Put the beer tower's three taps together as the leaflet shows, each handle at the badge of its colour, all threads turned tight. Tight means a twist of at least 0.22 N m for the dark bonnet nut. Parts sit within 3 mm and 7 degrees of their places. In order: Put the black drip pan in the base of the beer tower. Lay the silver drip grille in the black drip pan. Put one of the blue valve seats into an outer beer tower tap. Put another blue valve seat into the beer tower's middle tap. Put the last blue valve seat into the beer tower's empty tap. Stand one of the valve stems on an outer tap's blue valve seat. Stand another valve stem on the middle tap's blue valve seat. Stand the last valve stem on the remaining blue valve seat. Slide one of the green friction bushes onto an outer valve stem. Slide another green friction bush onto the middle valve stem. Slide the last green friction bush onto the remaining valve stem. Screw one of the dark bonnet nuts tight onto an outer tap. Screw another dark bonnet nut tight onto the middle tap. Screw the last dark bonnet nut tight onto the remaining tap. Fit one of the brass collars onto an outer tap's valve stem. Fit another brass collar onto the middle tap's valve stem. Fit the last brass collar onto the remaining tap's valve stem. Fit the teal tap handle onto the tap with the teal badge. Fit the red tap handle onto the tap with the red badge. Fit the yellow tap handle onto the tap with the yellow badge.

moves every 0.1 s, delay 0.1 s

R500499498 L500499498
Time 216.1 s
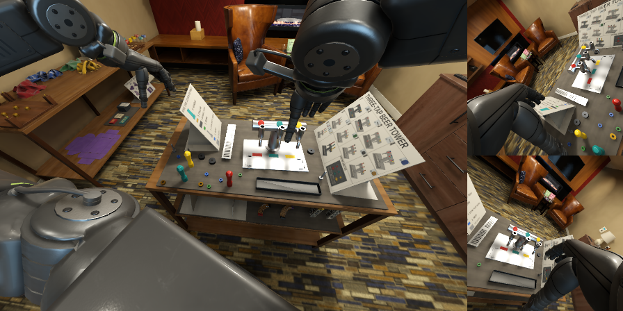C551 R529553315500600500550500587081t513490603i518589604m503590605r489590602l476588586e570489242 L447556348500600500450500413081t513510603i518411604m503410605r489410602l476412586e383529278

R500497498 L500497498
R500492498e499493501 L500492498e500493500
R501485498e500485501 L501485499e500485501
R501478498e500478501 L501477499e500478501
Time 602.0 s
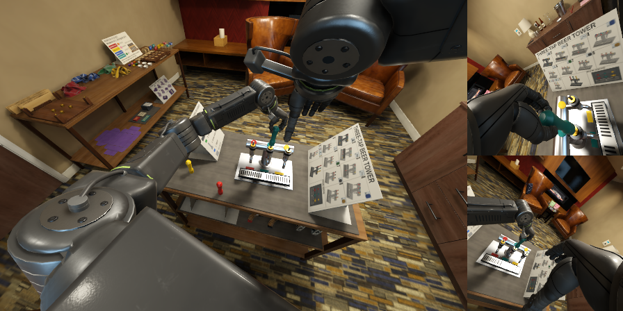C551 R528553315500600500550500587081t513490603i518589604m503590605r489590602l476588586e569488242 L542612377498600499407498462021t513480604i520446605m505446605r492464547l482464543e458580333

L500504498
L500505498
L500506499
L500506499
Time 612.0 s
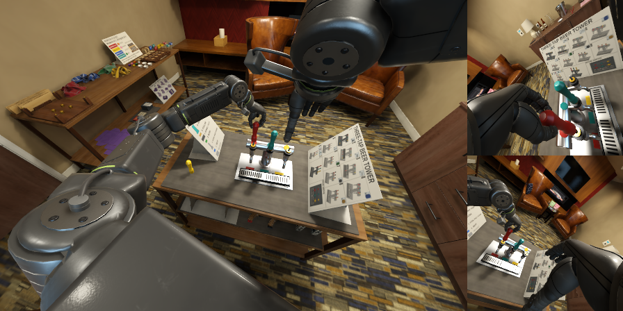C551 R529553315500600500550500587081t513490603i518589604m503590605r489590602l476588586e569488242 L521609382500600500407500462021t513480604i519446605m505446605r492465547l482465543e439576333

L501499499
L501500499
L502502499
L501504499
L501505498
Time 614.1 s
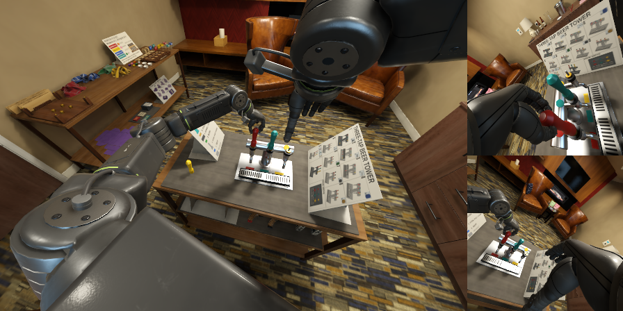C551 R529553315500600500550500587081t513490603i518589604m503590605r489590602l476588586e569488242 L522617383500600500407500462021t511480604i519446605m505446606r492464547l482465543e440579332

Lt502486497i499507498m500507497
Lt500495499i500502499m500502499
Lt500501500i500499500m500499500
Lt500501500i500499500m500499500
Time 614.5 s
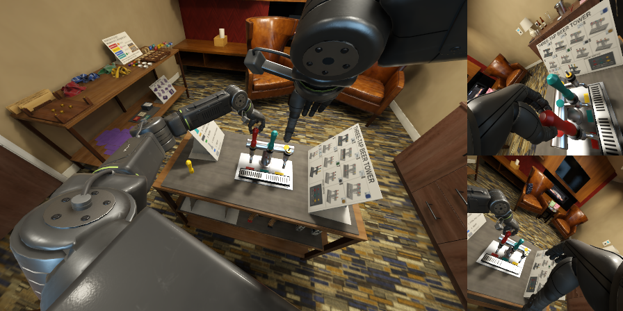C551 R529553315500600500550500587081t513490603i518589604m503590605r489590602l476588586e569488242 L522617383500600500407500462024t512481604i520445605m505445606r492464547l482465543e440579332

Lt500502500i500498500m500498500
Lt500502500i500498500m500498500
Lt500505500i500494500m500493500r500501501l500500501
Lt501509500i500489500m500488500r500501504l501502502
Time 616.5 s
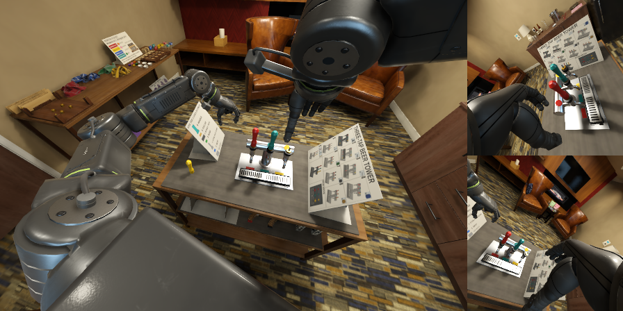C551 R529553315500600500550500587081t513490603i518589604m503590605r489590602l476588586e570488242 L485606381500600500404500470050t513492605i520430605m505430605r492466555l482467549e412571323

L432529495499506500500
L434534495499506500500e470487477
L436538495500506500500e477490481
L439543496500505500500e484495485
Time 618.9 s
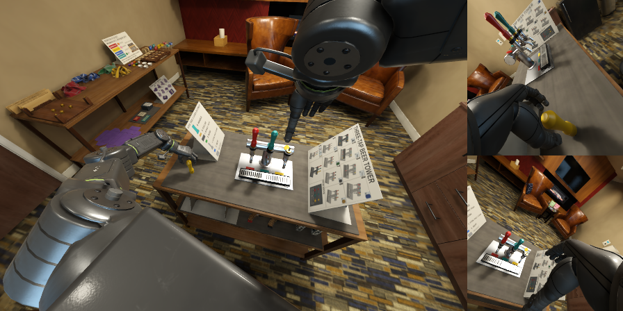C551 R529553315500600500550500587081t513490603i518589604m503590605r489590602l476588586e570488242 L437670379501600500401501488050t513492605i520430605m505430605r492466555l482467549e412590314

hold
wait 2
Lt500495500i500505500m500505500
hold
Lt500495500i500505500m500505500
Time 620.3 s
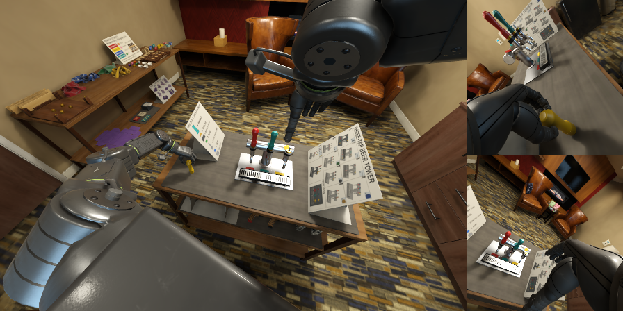C551 R529553315500600500550500587081t513490603i518589604m503590605r489590602l476588586e570488242 L436670379500600500401500488025t513481605i520443606m505443605r492466555l482467549e412590314

Li500499500m500504501
Lt500494499i500504500m500501500
Lt501486497i499507499m500503498r500500498l500500499
Ll501500498
Lt501487497i499507498m500505498r500500497
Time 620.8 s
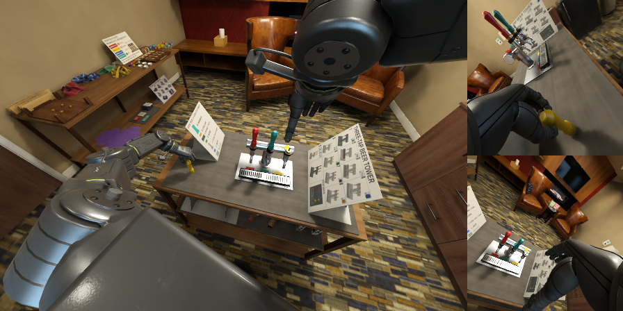C551 R529553315500600500550500587081t513490603i518589604m503590605r489590602l476588586e570488242 L436670379500600500401500488022t512480605i520445606m505445605r492466554l482467549e412590314

L501491499t502487497l501500498
L501479499t502486497i499508498m500506498r500500498l500500498
L502463499r500500498l500500498e478474498
L504447498500499500500r500500498l500500498
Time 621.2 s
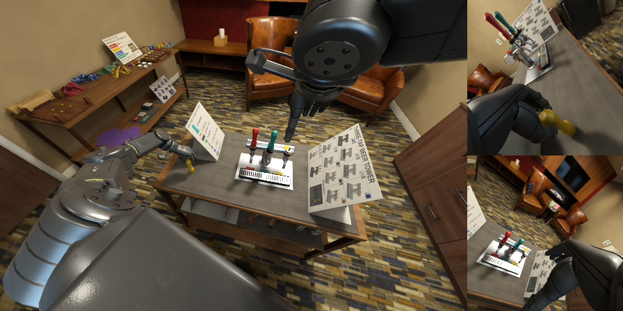C551 R529553315500600500550500587081t513490603i518589604m503590605r489590602l476588586e570488242 L437666379500600500401500488022t513479605i520445606m505445605r492467551l482467546e408586313

L507436497500498500500t502485495i498509497m500506497r500500498
L511430496t502483495i498510497m500507497r500500498l500500498
L516429497500498499500t502482495m500508497l500499498
L522430497499497499500m500507497r499499499
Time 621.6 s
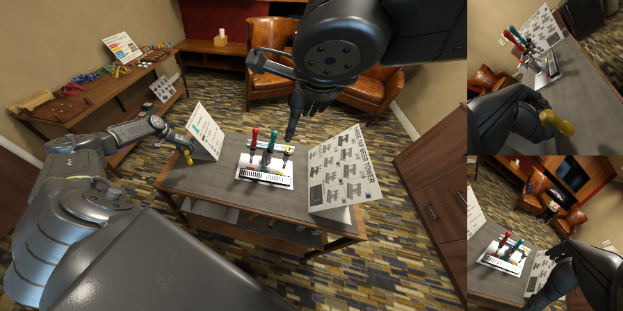C551 R529553315500600500550500587081t513490603i518589604m503590605r489590602l476588586e570488242 L440644379499600501401500486021t513479604i520445606m505445605r492467549l482467544e398571311

L528432497499497499500
L534435497499497500500r500499499l500499499
L539438497500497500500
L544441497500497499500
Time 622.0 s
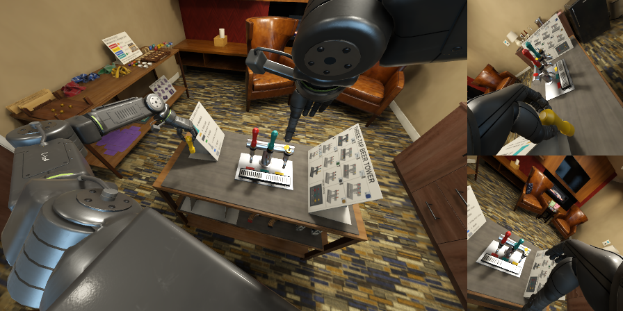C551 R529553315500600500550500587081t513490603i518589604m503590605r489590602l476588586e570488242 L450620378499600500402499482021t513479604i520445606m505445605r492466548l482465543e396563311

L549446496500497499500r500499500
L553450496500497499500
L557455496500496500500t501484496i499509497m500506498
L560460496500496500500t501487497i499508498m500504499r499499499e532507527
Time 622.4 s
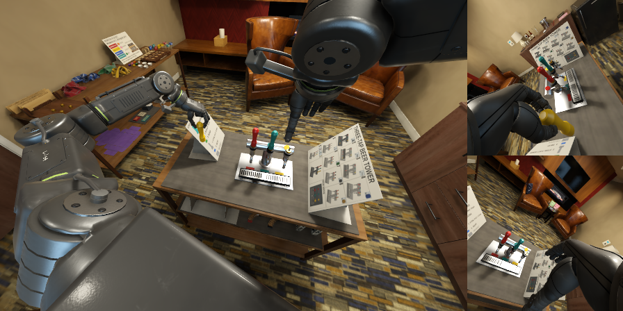C551 R529553315500600500550500587081t513490603i518589604m503590605r489590602l476588586e570488242 L467601377500600500402500478021t513479604i520445606m505445604r492465547l482465542e402565317

L563465496500496500500e537504529
L566469495500497499500i499507498e539495529
L568474495500497499500e542490528
L569478494501497499500i499508498m500505498e545485527
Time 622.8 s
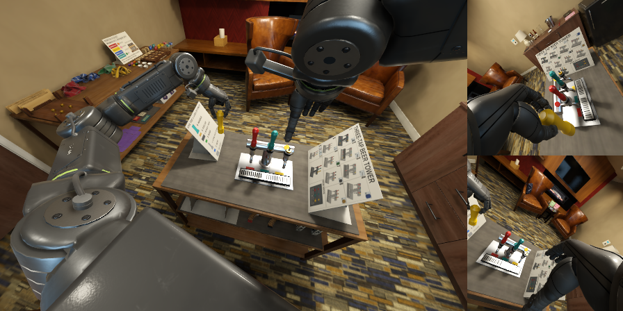C551 R529553315500600500550500587081t513490603i518589604m503590605r489590602l476588586e570488242 L490589376499600500404499474022t513479605i520444606m505445605r491464547l482465542e416564327

L570483495501497500500t501484496i498509498m500506498e548486524
L571488495501497500500t502482495i498510497m499507497
L572494495500497499500m499508497
L572499494500497499500
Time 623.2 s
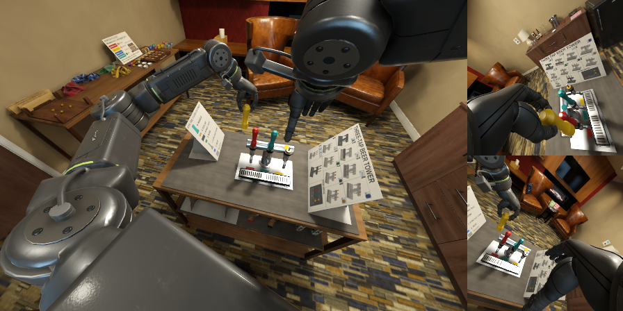C551 R529553315500600500550500587081t513490603i518589604m503590605r489590602l476588586e569488242 L515583375499600500405499470021t513479605i520444606m505445605r491464547l482465542e435560335

L572505495501497499500
L571511495501497500500
L569519495501497499500
L565528495501497499500
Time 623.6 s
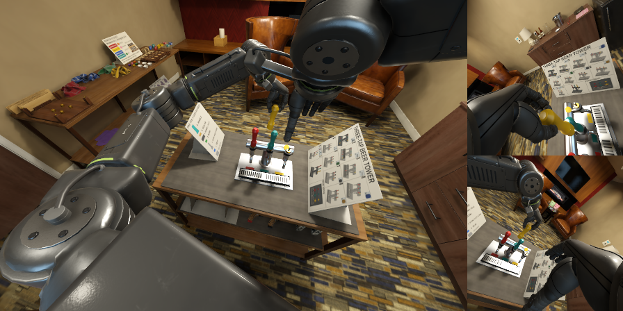C551 R528553315500600500550500587081t513490603i518589604m503590605r489590602l476588586e569488242 L541585374499600499406499466021t513479605i520445606m504445605r491464547l482465542e457561337

L557538495501497499500
L544547496
L529549497501498500500
L513544498
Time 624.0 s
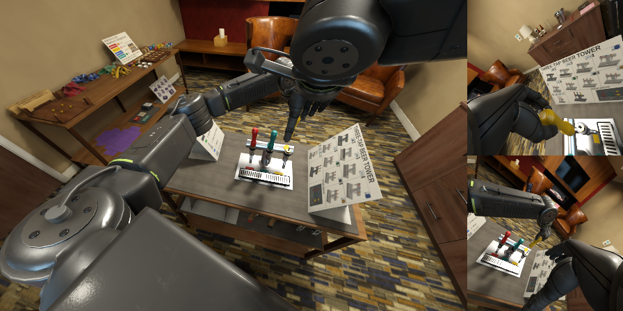C551 R528553315500600500550500587081t513490603i518589604m503590605r489590602l476588586e568488242 L560599373499600499407499464021t513479605i520445606m504445605r491464547l482465542e473566334

L504532498
L499518498
Lt500487497i499508498m501504499
hold
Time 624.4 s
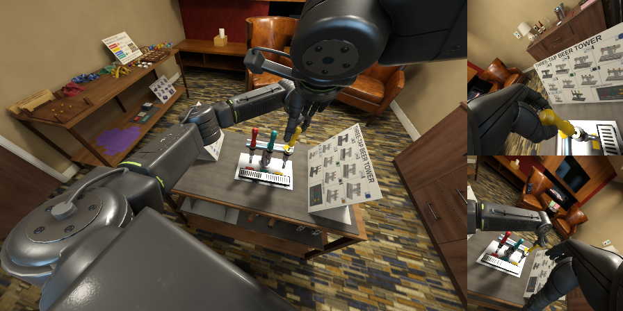C551 R528553315500600500550500587081t513490603i518589604m503590605r489590602l476588586e569488242 L563609372499600500407499463021t513479605i520445606m504445605r491464547l482465542e474570333

hold
Lm500505498
L499499499500500499500
L498500501499500498500
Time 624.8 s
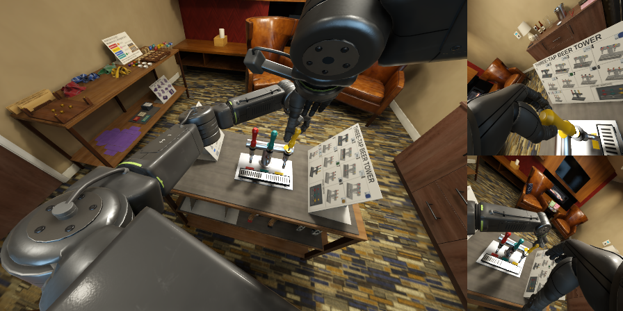C551 R528553315500600500550500587081t513490603i518589604m503590605r489590602l476588586e569488242 L563609373499600500407499463022t512479605i520445606m505445605r491464547l482465542e474570333

L498501501
L498504500499500499500
L499505499
L500505498
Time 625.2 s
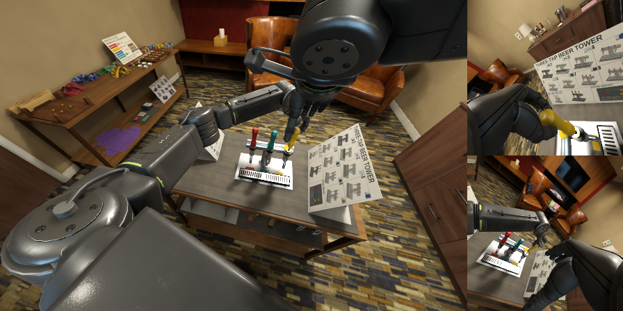C551 R528553315500600500550500587081t513490603i518589604m503590605r489590602l476588586e569488242 L563610373501600499407501463022t512479605i520445606m505445605r491464547l482465542e474571333

L500503498
L500502498
L500503498
L500504498
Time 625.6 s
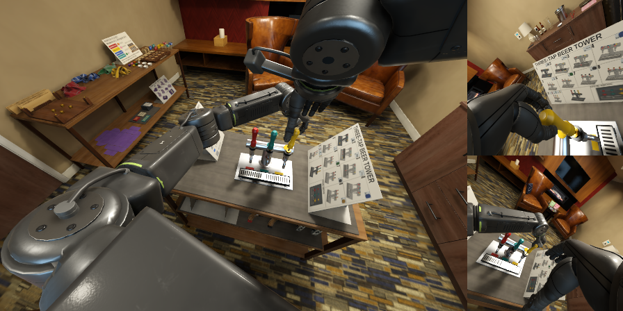C551 R528553315500600500550500587081t513490603i518589604m503590605r489590602l476588586e569488242 L562612373501600499407500463022t512479605i520445606m505445605r491464547l482465542e474572332

L499505498t502487497
L499505498
L499506498
L500506499
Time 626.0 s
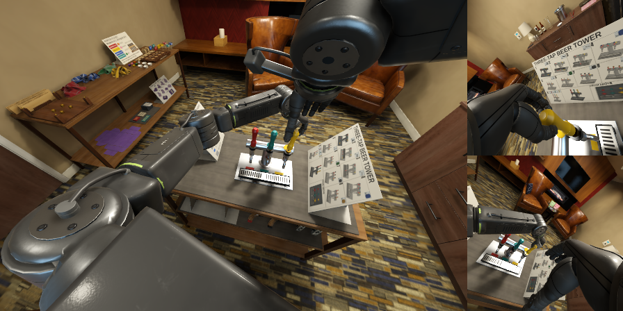C551 R528553315500600500550500587081t513490603i518589604m503590605r489590602l476588586e569488242 L562614373501600499407500463022t513479605i520445606m505445605r491464547l482465542e474573332

L500506499
L500506498
L500504498
hold
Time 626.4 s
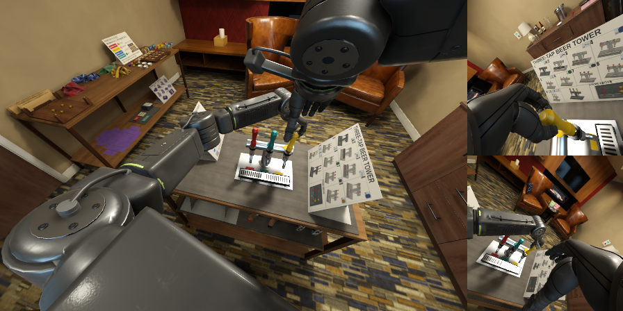C551 R528553315500600500550500587081t513490603i518589604m503590605r489590602l476588586e569488242 L563617373501600499407500463022t513479605i520445606m505445605r491464547l482465542e474574332

hold
hold
L499499498t501493499i499505499m500503499
Lt500499500i500501500m500501500
Lt500501500i500499500m500499500
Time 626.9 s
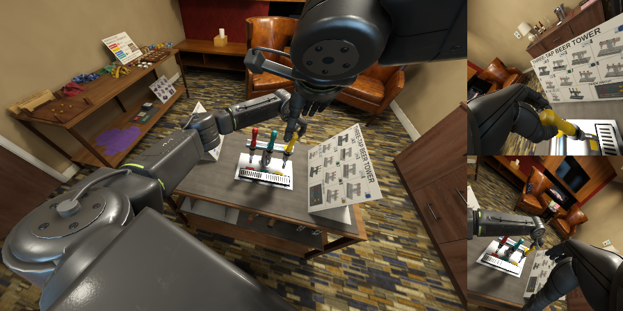C551 R528553315500600500550500587081t513490603i518589604m503590605r489590602l476588586e569488242 L562617373501600499407500463023t513480605i520444606m505445605r491464547l482465542e474574332

Lt500501500i500498500m500498500
Lt500501500i500498500m500497500
Lt500502500i500497500m500497500
Lt500507500i500492500m500492500r500500501l500501501
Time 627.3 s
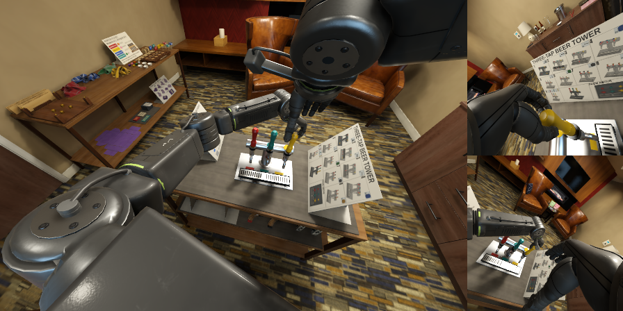C551 R528553315500600500550500587081t513490603i518589604m503590605r489590602l476588586e569488242 L562617373501600499407500463028t513482605i521442606m505442605r491464547l482465542e474574332

Lt500511500i499487500m500488500r500502505l500502504
Lt500514499i499485499m500485500r500501504
Lm500489500r500501506l501501505
hold
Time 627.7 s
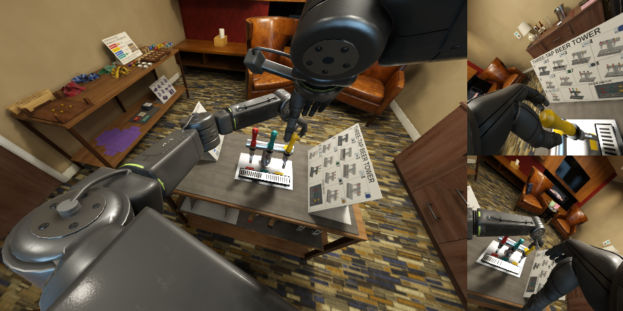C551 R528553315500600500550500587081t513490603i518589604m503590605r489590602l476588586e569488242 L562617373501600499407500463057t513495604i520426605m506426605r491466552l482467547e474574332

Lt500502500r500501504l501500503
Lr500500502
Ll500500501
L500494499
L500483499
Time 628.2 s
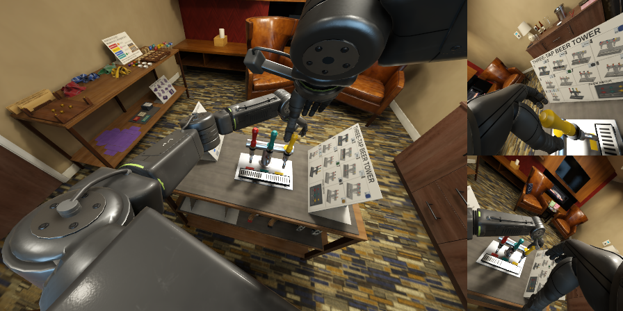C551 R528553315500600500550500587081t513490603i518589604m503590605r489590602l476588586e569488242 L562617373501600499407500463061t513498604i520424605m506424605r491466555l482467550e474574332

L498473497
L493469494
L482471488
L467478481e459494509
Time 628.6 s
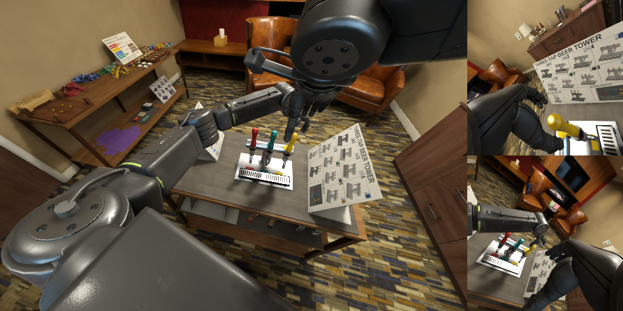C551 R528553315500600500550500587081t513490603i518589604m503590605r489590602l476588586e569488242 L561608372501600499407501463061t513498604i520424605m506424605r491466555l482467550e470571334

L453487473
L444495468
L441501466500500501500
L443504466
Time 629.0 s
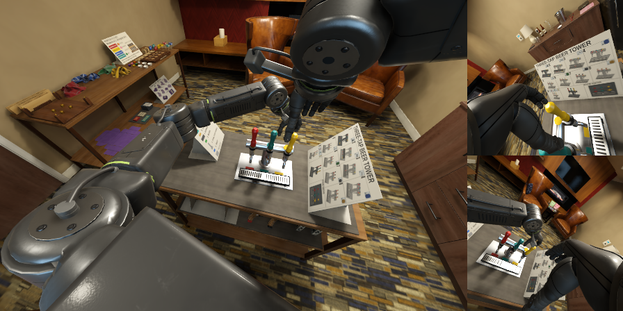C551 R528553315500600500550500587081t513490603i518589604m503590605r489590602l476588586e569488242 L545604363502600500407502462061t513498604i520424605m506424605r491466555l482467550e448571335

L450505469
L461505475
L473504483
hold
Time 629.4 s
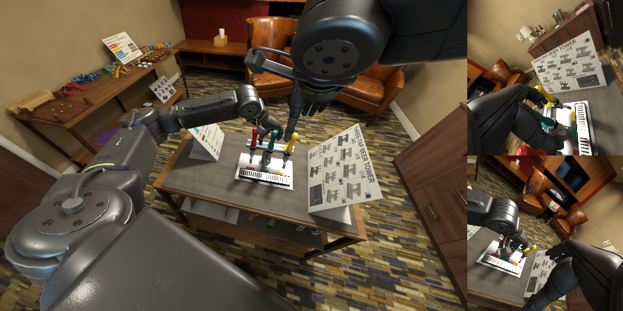C551 R529553315500600500550500587081t513490603i518589604m503590605r489590602l476588586e570488242 L528605354501600501407502462061t513498604i520424605m506424605r491466555l482467550e432572332

L495501496
hold
hold
hold
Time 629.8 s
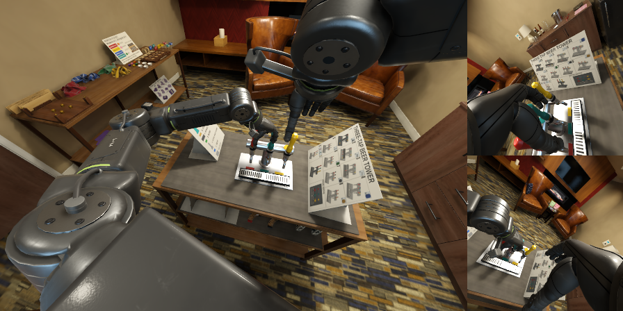C551 R529553315500600500550500587081t513490603i518589604m503590605r489590602l476588586e569488242 L526606353501600500407501462061t513498604i520424605m506424605r491466555l482467550e430572332

hold
hold
hold
hold
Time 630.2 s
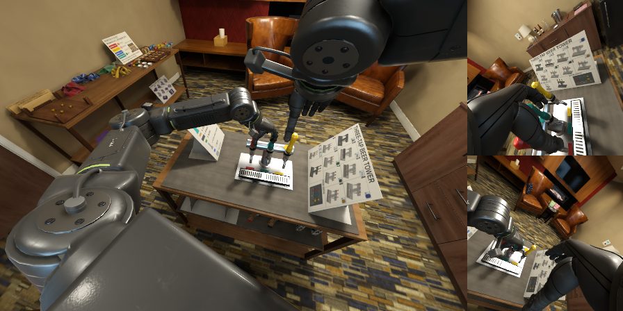C551 R529553315500600500550500587081t513490603i518589604m503590605r489590602l476588586e569488242 L525606353501600500407500462061t513498604i520424605m506424605r491466555l482467550e430572332

hold
hold
hold
hold
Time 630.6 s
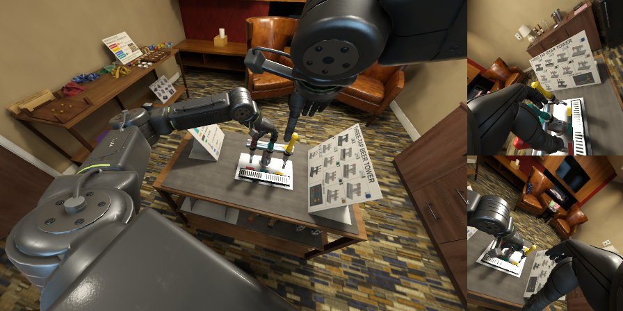C551 R529553315500600500550500587081t513490603i518589604m503590605r489590602l476588586e569488242 L525606353501600500407500462061t513498604i520424605m506424605r491466555l482467550e430572332

done
